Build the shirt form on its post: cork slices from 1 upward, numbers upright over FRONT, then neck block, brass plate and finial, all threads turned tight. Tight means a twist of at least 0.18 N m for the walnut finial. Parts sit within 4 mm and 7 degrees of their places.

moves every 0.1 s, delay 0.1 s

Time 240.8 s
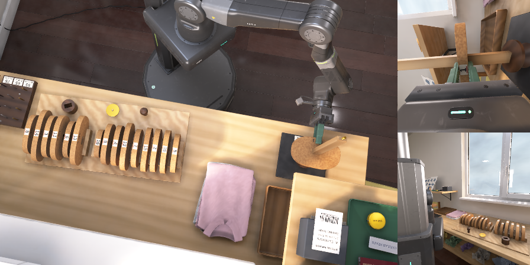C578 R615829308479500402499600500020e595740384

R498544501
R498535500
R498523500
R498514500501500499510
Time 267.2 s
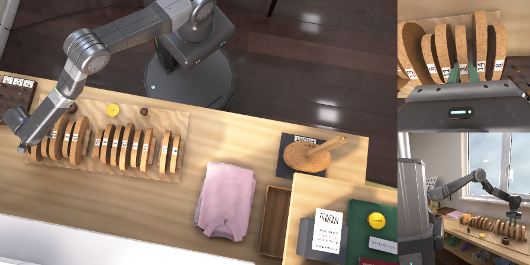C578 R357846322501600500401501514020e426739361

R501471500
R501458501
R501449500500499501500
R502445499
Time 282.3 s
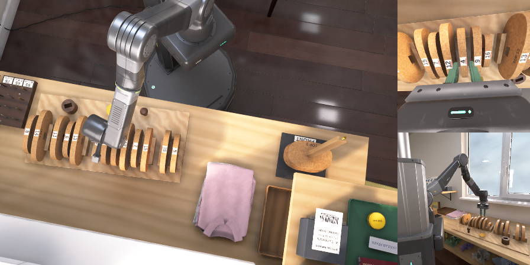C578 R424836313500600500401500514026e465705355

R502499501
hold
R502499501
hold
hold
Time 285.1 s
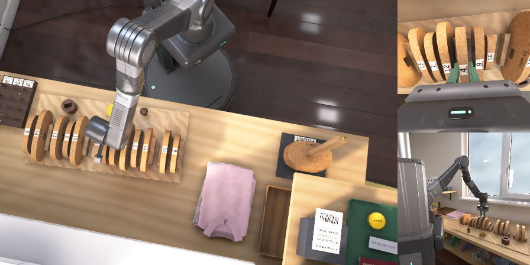C578 R424839313500600500401500514020e464708352

R503447500498500501500
R509446498495499502500
R516449497492500502500
R523456495487503501500
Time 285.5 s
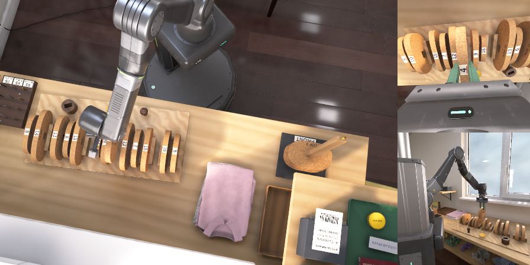C578 R427817312498600494401499513020e470695364

R529464493484505500500
R535469492483507499500
R540472491482507498500
R543473491482506497500
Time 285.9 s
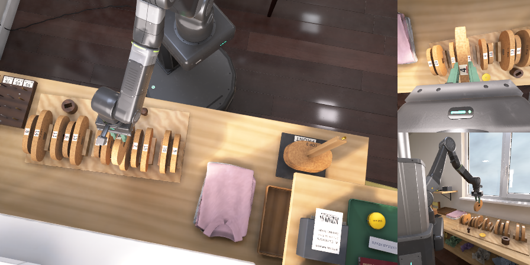C578 R440802309496596472402503521020e481682378

R545474491482506496500
R548475491482506496500
R550475491482505495500
R551475491482504494500
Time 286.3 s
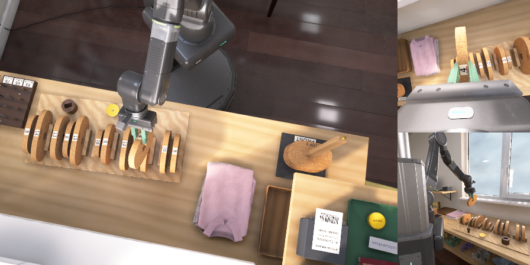C578 R460791305497585447405514528020e492675391

R552476492483504493500
R553477492484504493500
R553476492484503492500
R554476493484502491500
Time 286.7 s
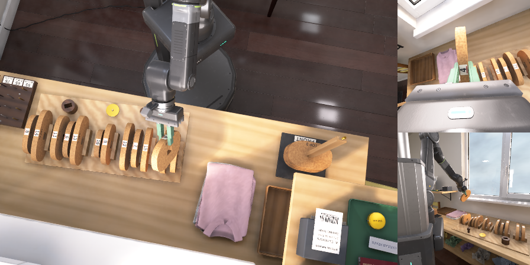C578 R482781301501569428409531528020e500671402

R554476493485502491500
R555476494486502491500
R556476494487502490500
R556476495487502489500
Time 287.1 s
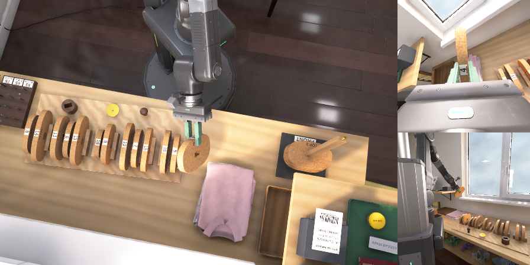C578 R504771298505552414416548524020e504670409

R556477496488501488500
R556478497488501488500
R555479498489502488500
R555480499490502488500
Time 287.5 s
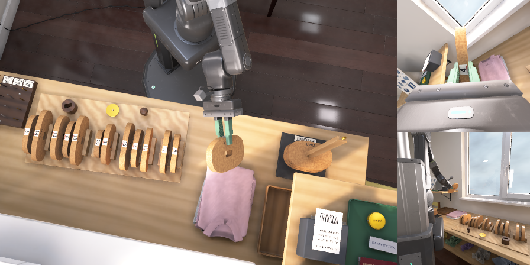C578 R528762297510534407426566516020e509670411

R555481500490503487500
R554482501491503487500
R554483502492503487500
R553484503492504486500
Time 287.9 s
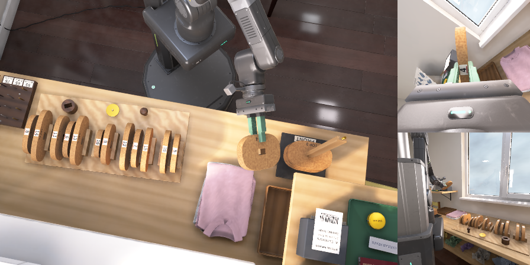C578 R551754297510519402441580510020e515671408

R553486504492505485500
R553487505493506485500
R553488506494507485500
R552491507494508485500
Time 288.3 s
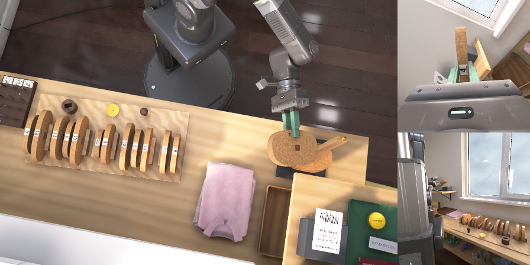C578 R578748299502506400464593505020e531675403

R551493508494508485500
R549496510495509485500
R546499511496510484500
R543503511496510484500
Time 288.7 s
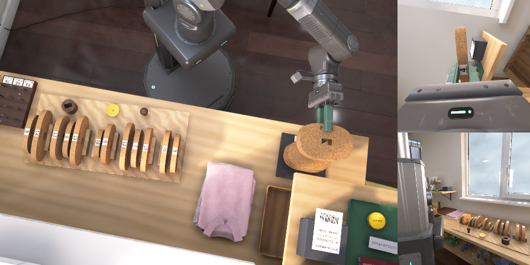C578 R597746302491501400484599502020e543680400

R539506511497510486500
R533511511498506492500
R525515509500501497500
R514514505
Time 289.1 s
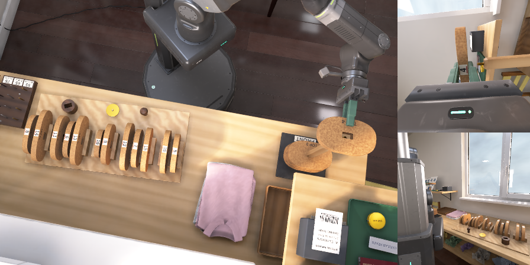C578 R614750307479500402500600500020e559689398

R504511502
hold
R498501500
hold
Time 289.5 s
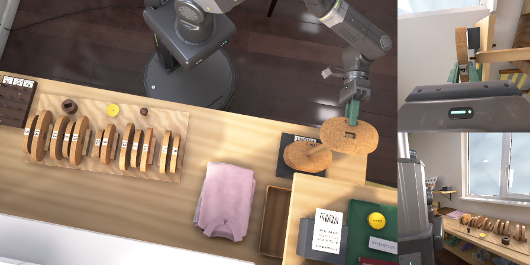C578 R616755308480500402500600500020e564692398

hold
hold
hold
R497499500
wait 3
R497504500
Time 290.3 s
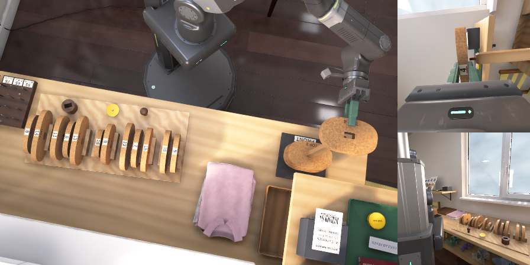C578 R616755308480500402500600500020e563692398

R496509500
R497513500
R498513500
R499512500
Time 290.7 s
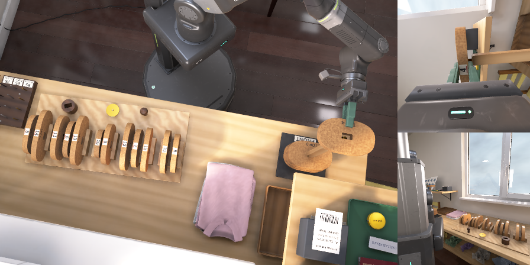C578 R615758307480501402500600500020e565693397

R499510501
R498514501
R498520500
R498532500
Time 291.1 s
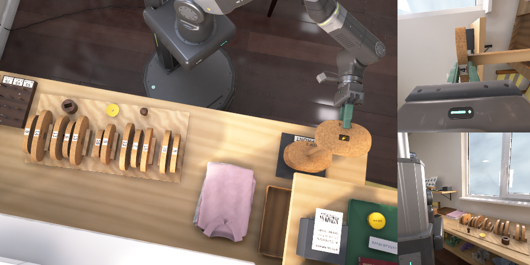C578 R615764308480500402500600500020e568696396

R498542500
R499550501
R499552501
R498553501
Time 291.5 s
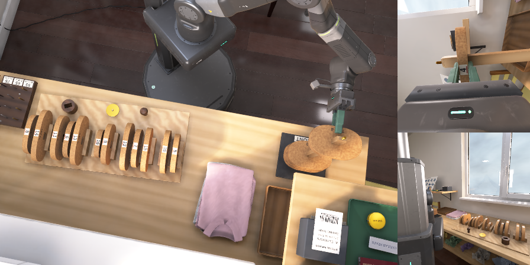C578 R615782307480500402500600500020e576706392

R498553500
R498554500
R498554501
R498553501
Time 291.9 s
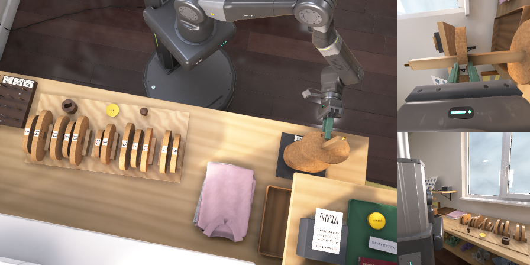C578 R615808307480500402500600500020e589726386

R498551501
R498543500
R498533500
R498522501
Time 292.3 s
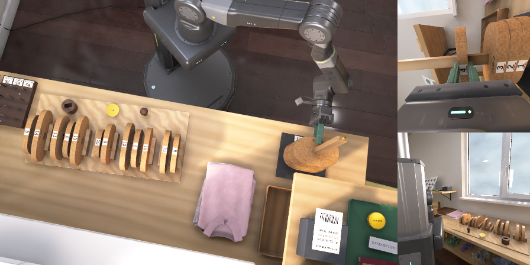C578 R615827308480500402500600500020e595740384

R498514501500501500510
R498506500500501500506
hold
hold
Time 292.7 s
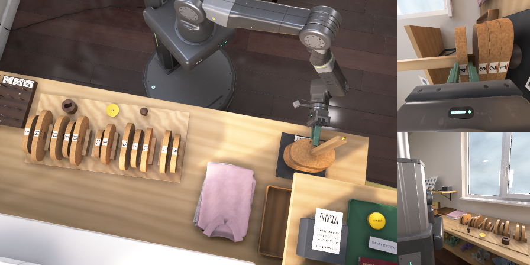C578 R615835308480500402500600500020e597746383

hold
hold
hold
hold
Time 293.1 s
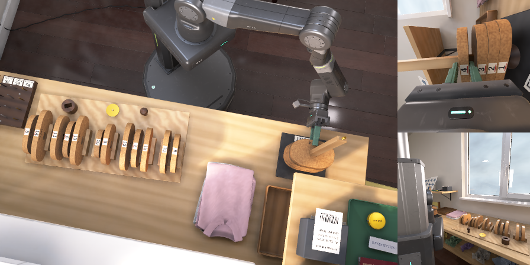C578 R615835308480500402500600500027e597746383

R500498502
R500500504
R501500509
R502499513
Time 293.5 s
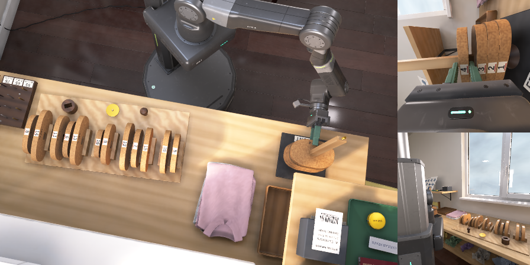C578 R615835308480500402500600500026e597746383

R502499517
R502500519501499501500
R500499518503496504500
R496498514504493507500
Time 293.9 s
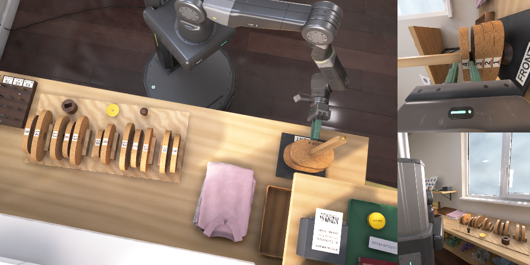C578 R617835315480501402500600501026e598746387

R490496510506491509500
R486495507508489511500
R482494505510489512500
R478495503510489512500
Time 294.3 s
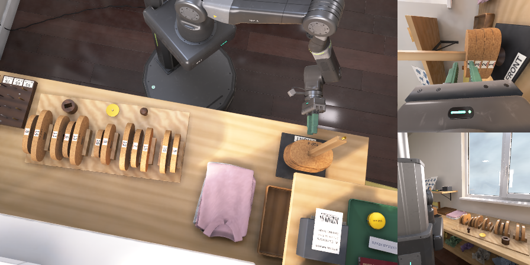C578 R613834320493507401486599508026e597738390

R475495501510490512500
R472495500511490512500
R469495498512491512500
R466495497512491511500
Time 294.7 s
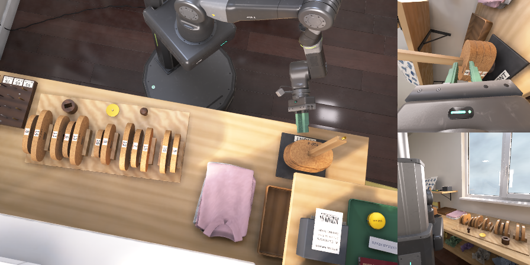C578 R603832320506523403465592519026e589725388

R464496496512491511500
R461496495513492511500
R458497494514492510500
R455498493514492509500
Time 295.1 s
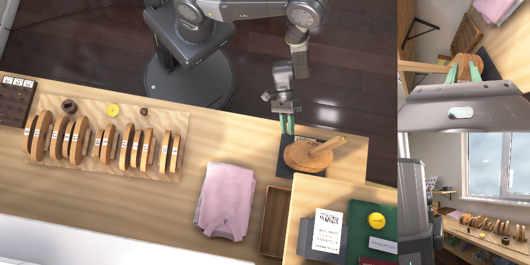C578 R588830319513542410447580530026e577712382

R452499493515492509500
R450500492515492509500
R447500491515492508500
R446501491515493508500
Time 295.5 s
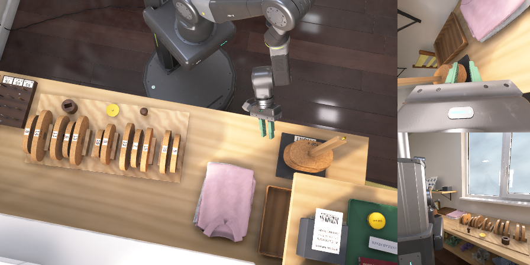C578 R568830315516562424433564538026e559700374

R446501491514493507500
R446502492514492507500
R445502492514492507500
R446502492513492506500
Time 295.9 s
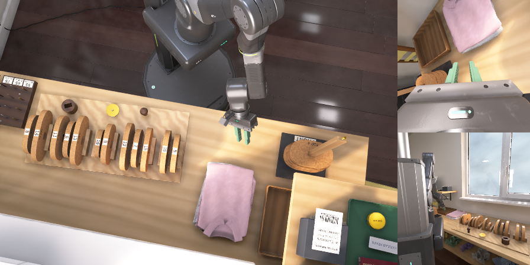C578 R545831311517579441422547541026e538693367

R445503493512492507500
R444503494512491507500
R444502495513491507500
R444501496513491508500
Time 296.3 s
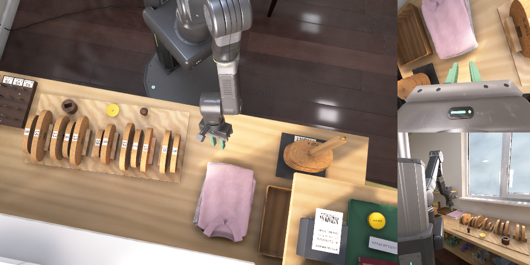C578 R518832307514591462412529537026e516691362

R445501496513490508500
R447501497513489508500
R452500498513489508500
R458501500513489508500
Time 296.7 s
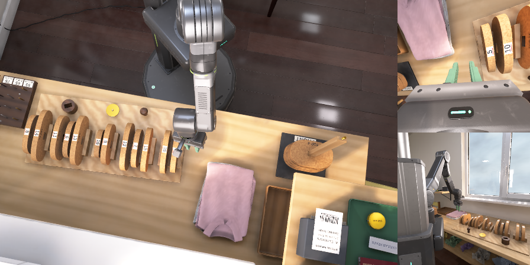C578 R497832305509598480405515528026e506693358

R469503501512490507500
R480505501510492506500
R490508501505495503500
R497511501
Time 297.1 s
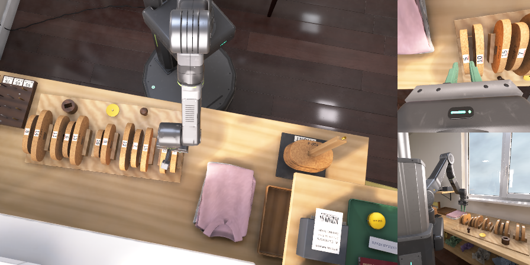C578 R483834305501600499401501515026e500697353

R500508501500500501500
hold
hold
hold
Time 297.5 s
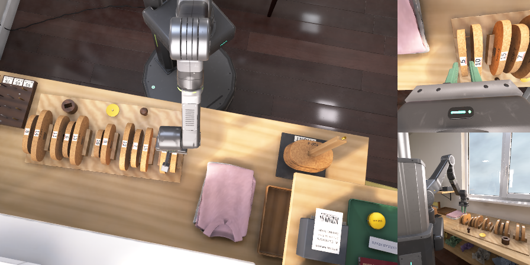C578 R482837305500600500401500513026e500700351

hold
hold
R501499502
R502499502
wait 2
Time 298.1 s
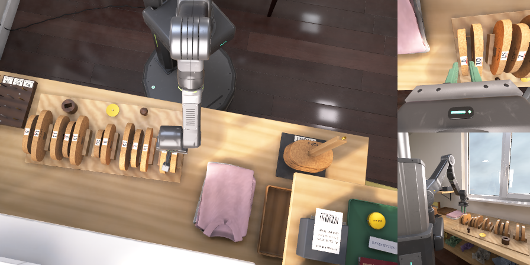C578 R482837305500600500401500514026e500700351

hold
R500503501
R500507501
R500512501
R500515501
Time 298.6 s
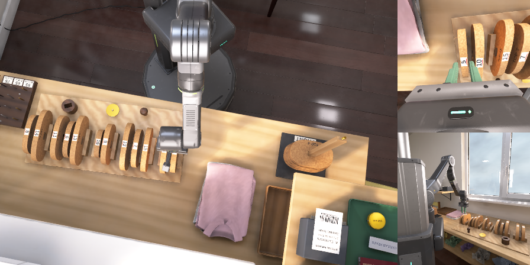C578 R482839305500600500401500514026e500701350

R500517501
R500517501
R500515501
R500511502
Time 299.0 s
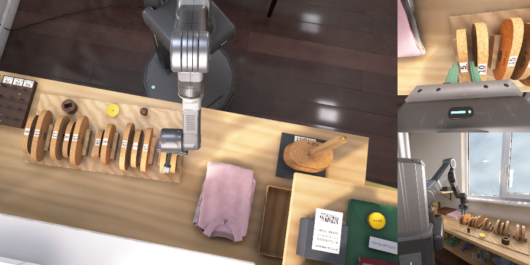C578 R482847305500600500401500514026e500706345

hold
hold
R501499501
R501500501500500500474
hold
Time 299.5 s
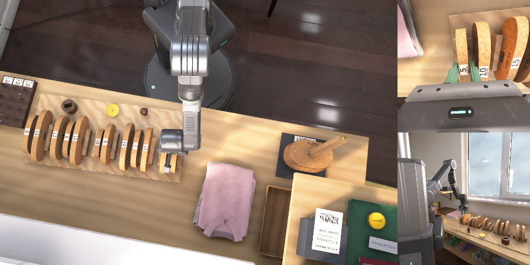C578 R482849305500600500401500514026e500708343

R500499501
hold
hold
hold
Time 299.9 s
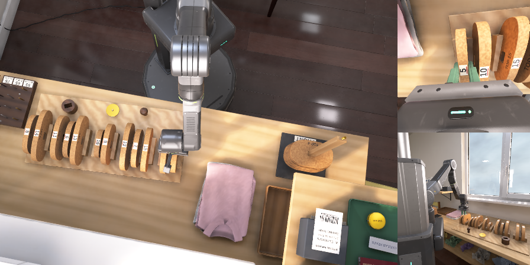C578 R482849305500600500401500514020e500708343

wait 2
R500493501
R500485501
R500472501
R500461501
R501452501499500500500
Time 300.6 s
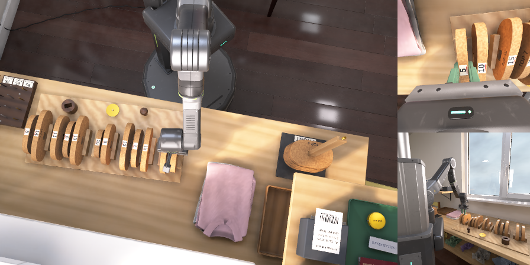C578 R482843305500600500401500514020e500704347

R502449500497501499500
R506453496491504497500
R510461492486506496500
R515465489484506495500
